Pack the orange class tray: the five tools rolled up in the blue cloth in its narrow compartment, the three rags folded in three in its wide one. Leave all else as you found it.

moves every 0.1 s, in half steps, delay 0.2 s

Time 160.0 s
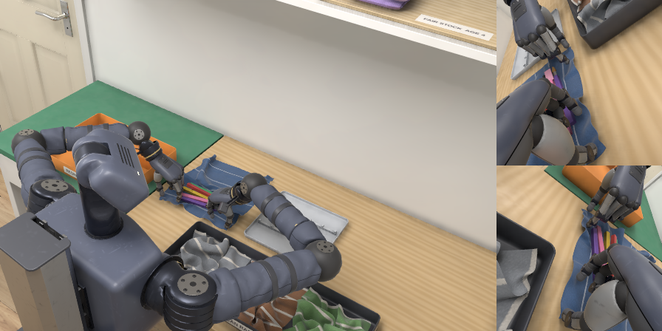C538 R493790550498600503424497565027t515517624i515576625m506543575r490540566l479539560e555739467 L453790575503600499411504544028t515483624i515424625m506456574r490460566l478461560e356741568

L500506500
hold
hold
Rt500505500i500496500 L502504499t500495500i500505500
R498502501
R497502502i500496500 L503504498i500505500
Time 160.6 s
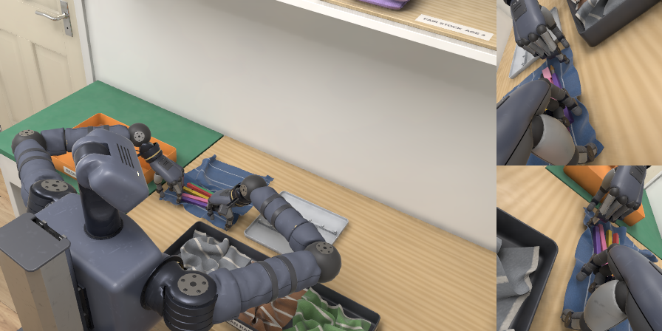C538 R493791550498600503424497565028t515517624i515576625m506543575r490540566l479539560e555740467 L453791575503600499410503544028t515483624i515424625m506456574r490460566l478461560e356741568

Rt500504500i500496500 L503504498t500495500i500505500
R498502504i500496500 L505504497i500505500
R498502504t501504500i500496500 Lt500496500i500505500
R497504502t500504500i499496500 L503504498t500495500i500506500
R497504502t500504500i499496500 L503504498t500495500i500506500
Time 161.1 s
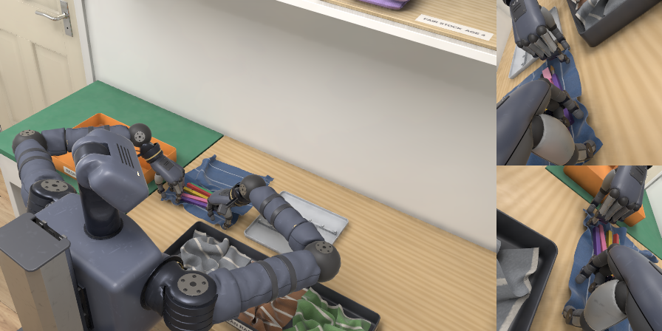C538 R493791550498600503424497565020t515522624i515570625m506543575r490540566l479539560e555740468 L454791575503600499410503544020t515478624i516431626m506456574r490460566l478461560e356741568

Rt500504500i500496500 L505504497t500495500i500506500
R499504503t501504500i501495500 L505504497t500495500i500506500
R498504504t501504500i501495500 Lt500495500i500506500
Rt500505500i500495500 L503504498t500494500i500506500e504494502
R497504502i500495500 L504504499t501494500i501506500
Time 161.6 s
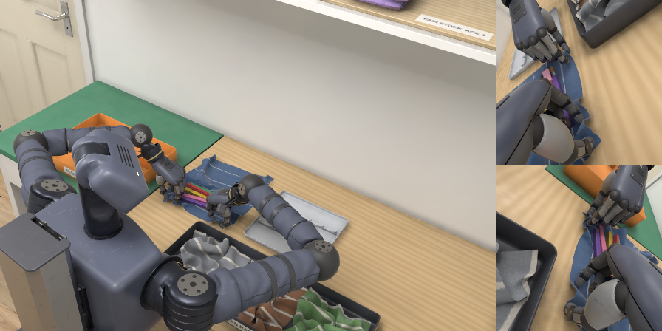C538 R492791551498600503424497565013t515526624i515565625m506543575r490540566l479539560e554740468 L455791574503600499410503544011t515473625i516439626m506456574r490460566l478461560e357741569

R497504502t500505500i500495500 L506504498t501494500i501507500
R498504504t501504500i501495500 Lt500494500i501507499
Rt501505500i501495500 L503504498t500494499i501507498
Rt501505500i501494500 Lt500494500
Rt500505500i500494500 Lt500493500
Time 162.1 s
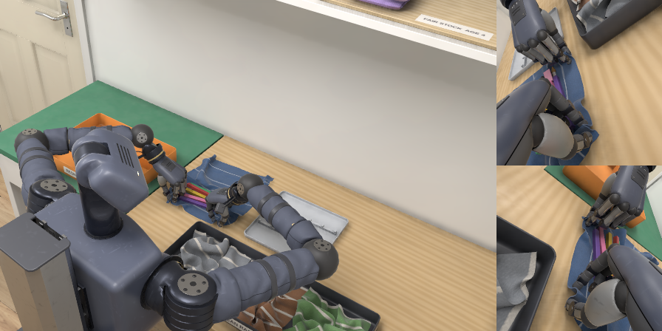C538 R491791551498600503424497565004t515531624i516558626m506543575r490540566l479539560e554740469 L456791574503600499410503544000t515466625i517448626m506456574r490460566l478461560e358741569

Rt500505500i501494499 Lt501488496i502511496m500500499r500500499l501500499
Rt500505500i501493498 Lt503475489i505524488m501500497r500500497l501500497
Rt500506500 Lt505466482i507534480
R500504500t501508497i501492497m500500499 Li507533481m500500497r500500497
Rt502521492i504480491m500500497r500501498l500500498 Lt504465483m500500497r500500497l501500498
